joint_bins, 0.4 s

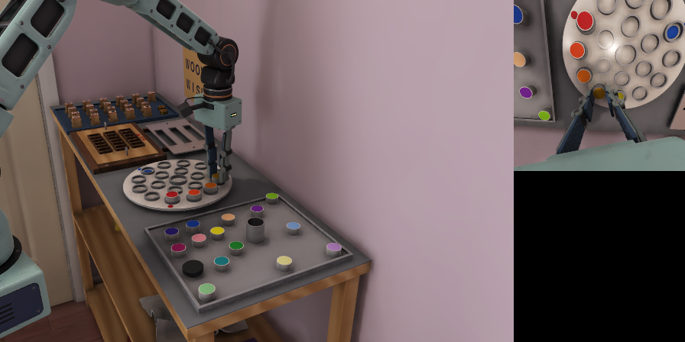R joints -18 43 -15 84 13 55 -5, 592 88 45, 0 1 -100, -9 100 1, 26. Torso joints 336. Camera -102 -724 568, 64 63 -44, 71 -70 3

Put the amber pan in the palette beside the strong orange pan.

128 128 128 128 128 128 128 76 128
